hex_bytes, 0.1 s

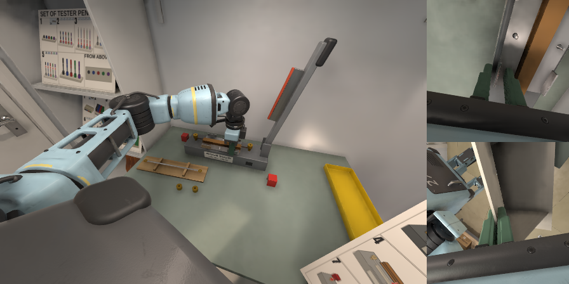R 397 202 -73, -47 87 -16, 82 50 28, 3. L 78 404 444, 1 100 0, 29 0 96, 20. Base. Head 37 39. Camera 483, 0 63 78, 100 0 0

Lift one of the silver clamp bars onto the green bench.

800800800800800800FF3800800800800800800FFB800800800800800
